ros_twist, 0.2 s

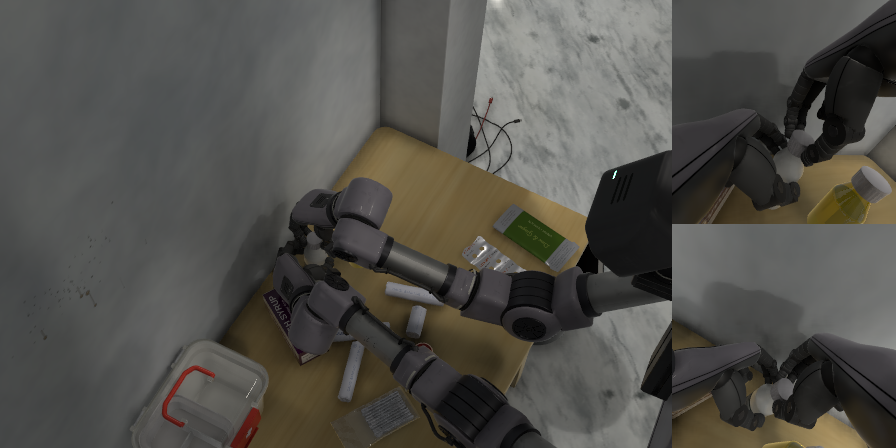R 712 -142 122, 1 0 -100, 99 -16 1, 24, tips 11 27 124, 22 65 125, 5 67 125, -12 43 55, -28 40 50. L 712 -140 76, -5 -82 -57, -100 6 -1, 42, tips 13 -18 124, 23 -75 126, 5 -76 126, -12 -43 55, -28 -40 51. Base. Camera 231 619 1600, 26 -46 -85, -90 -44 -4

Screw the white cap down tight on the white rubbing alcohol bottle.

right_twist: {linear: {x: -0.005, y: -0.001, z: 0.036}, angular: {x: -0.01, y: 0.00, z: 0.05}}
right_gripper: {position: 0.036}
right_thumb: {thumb_x: 0.008, thumb_y: -0.040, thumb_z: -0.001}
right_index: {index_x: 0.005, index_y: 0.043, index_z: 0.003}
right_middle: {middle_x: 0.000, middle_y: 0.031, middle_z: 0.000}
right_ring: {ring_x: -0.001, ring_y: -0.003, ring_z: 0.016}
right_little: {little_x: 0.001, little_y: -0.006, little_z: 0.015}
left_twist: {linear: {x: -0.001, y: 0.001, z: 0.005}, angular: {x: 0.00, y: 0.00, z: 0.00}}
left_gripper: {position: 0.053}
left_thumb: {thumb_x: 0.002, thumb_y: 0.037, thumb_z: 0.001}
left_index: {index_x: 0.005, index_y: -0.037, index_z: -0.002}
left_middle: {middle_x: 0.000, middle_y: -0.028, middle_z: -0.003}
left_ring: {ring_x: 0.000, ring_y: 0.005, ring_z: 0.018}
left_little: {little_x: -0.002, little_y: 0.003, little_z: 0.011}
cmd_vel: {linear: {x: 0.000, y: 0.000}, angular: {z: 0.00}}
